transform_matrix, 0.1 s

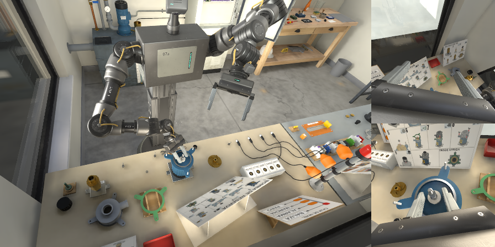R 514 -75 149, 65 33 -68, 45 -89 0, 44. L 633 -8 624, 60 -51 -61, -64 -77 0, 110. Base. Camera 985 -350 1082, -57 31 -76, 36 93 11
right matrix: 0.611 0.455 0.648 0.514 0.310 -0.891 0.333 -0.075 0.729 -0.002 -0.685 0.149; gripper: 0.044
left matrix: 0.471 -0.644 0.603 0.633 -0.393 -0.765 -0.510 -0.008 0.790 0.003 -0.613 0.624; gripper: 0.110
base: 0.000 0.000 0.000

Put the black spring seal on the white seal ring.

right matrix: 0.611 0.451 0.650 0.512 0.307 -0.892 0.331 -0.077 0.729 -0.002 -0.684 0.174
left matrix: 0.462 -0.661 0.591 0.620 -0.404 -0.750 -0.523 -0.003 0.789 0.003 -0.614 0.586; gripper: 0.105
